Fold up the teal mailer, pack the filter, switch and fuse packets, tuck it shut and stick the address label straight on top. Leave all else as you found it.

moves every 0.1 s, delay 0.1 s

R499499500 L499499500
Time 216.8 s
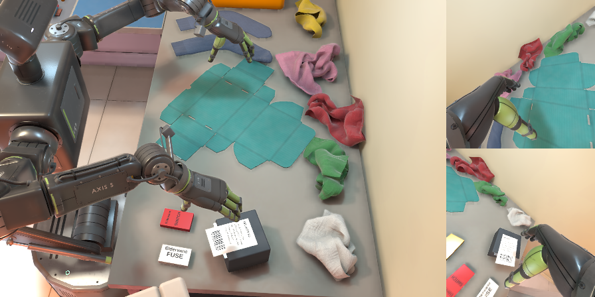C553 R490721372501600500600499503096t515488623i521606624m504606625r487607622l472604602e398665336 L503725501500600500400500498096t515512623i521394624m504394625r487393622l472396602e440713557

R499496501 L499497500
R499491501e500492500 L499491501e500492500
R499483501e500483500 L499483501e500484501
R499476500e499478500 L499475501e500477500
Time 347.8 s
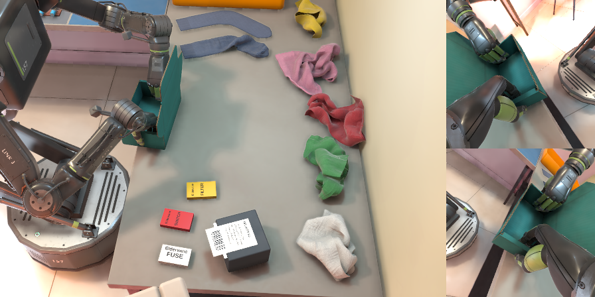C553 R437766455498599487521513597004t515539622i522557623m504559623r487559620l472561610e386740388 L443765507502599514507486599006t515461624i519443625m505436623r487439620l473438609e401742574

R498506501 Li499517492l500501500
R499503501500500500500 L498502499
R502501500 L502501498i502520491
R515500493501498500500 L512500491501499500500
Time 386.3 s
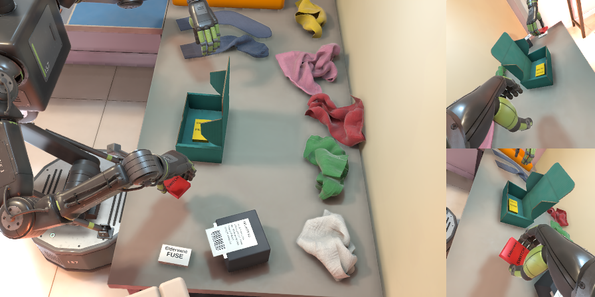C553 R464746407500600500557500582047t516513624i521576625m503574626r488573621l472572609e385722365 L480735528506599484464517592060t515491625i521415625m504415626r487416622l473413610e414728591

R497498525500519500500
R497498525500519500500
R497498524501519499500
R497498524501519499500
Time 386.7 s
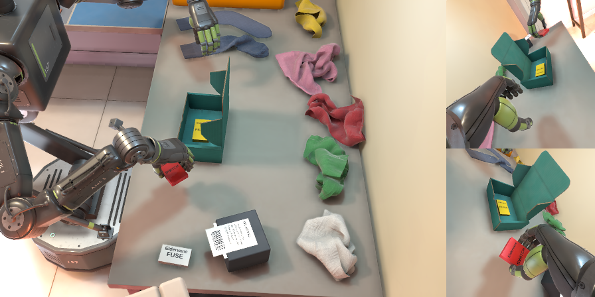C553 R463746417500600499578500563047t515513624i521576625m503574626r488574622l472572609e385724366 L480735528506599484464517592060t515491625i521415625m504415626r487416622l473413610e414728591

R497498524500519500500
R498497524500519500500
R498497525500519500500
R498497527500519500500
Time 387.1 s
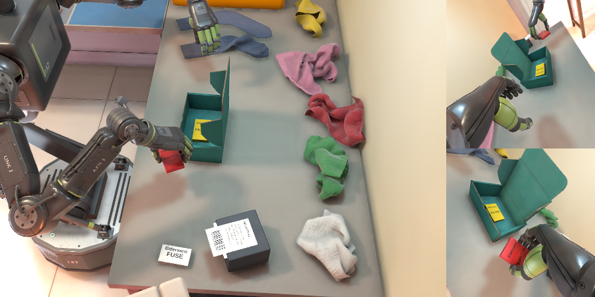C553 R462745427501600500592499539047t515513624i521576625m503574626r488574622l472572609e389728370 L480735528506599484464517592060t515491625i521415625m504415626r487416622l473413610e414728591

R500498531500519500500
R504498538500518500500
R508499545500515500500
R511499549500511500500t500513499i500496500m501494499
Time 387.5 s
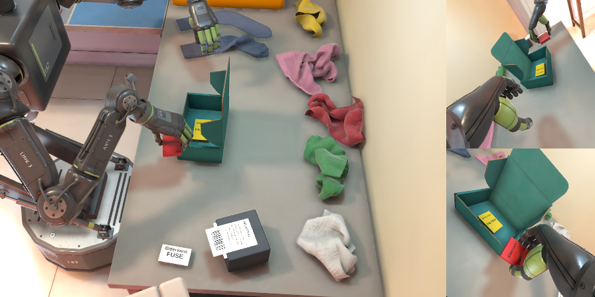C553 R463745441500600500599500512047t515513624i521576625m503574626r488574622l472572609e401734382 L480735528506599484464517592060t515491625i521415625m504415626r487416622l473413610e414728591

R515501548500509500500
R520503546500507500500
R526508539500504500500
R534514529500502499500
